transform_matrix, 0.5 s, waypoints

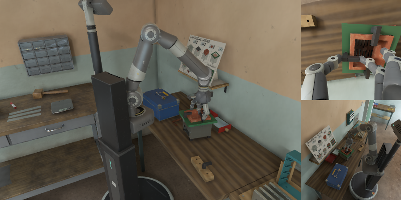R 391 -279 200, 2 2 -100, 52 86 2, 48, tips 0 -37 176, 30 95 176, 0 34 178, -30 95 176. Base. Camera -662 -985 931, 59 67 -45, 73 -68 -5
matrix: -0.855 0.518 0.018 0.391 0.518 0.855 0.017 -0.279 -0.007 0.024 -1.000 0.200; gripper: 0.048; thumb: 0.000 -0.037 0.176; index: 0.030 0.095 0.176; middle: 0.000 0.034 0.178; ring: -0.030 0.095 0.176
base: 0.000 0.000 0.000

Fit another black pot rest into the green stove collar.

matrix: -0.855 0.518 0.018 0.391 0.519 0.855 0.015 -0.279 -0.008 0.022 -1.000 0.188; gripper: 0.033; thumb: 0.000 -0.026 0.173; middle: 0.000 0.015 0.173
